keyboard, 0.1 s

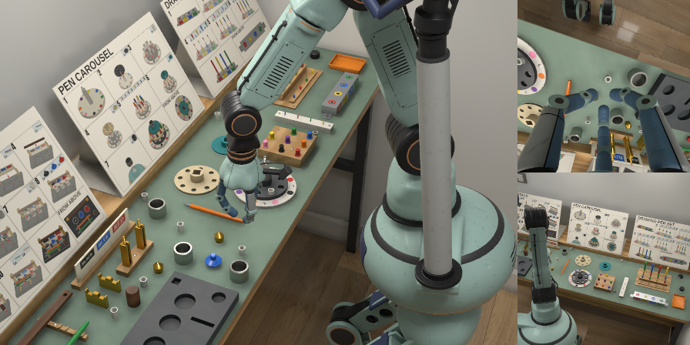R -34 1070 1243, 0 100 1, -60 1 -80, 22, tips 0 -19 147, 16 9 147, -16 9 147. Base. Camera 1187, 0 61 79, 100 0 0

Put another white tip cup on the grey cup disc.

> f16 s1 x1
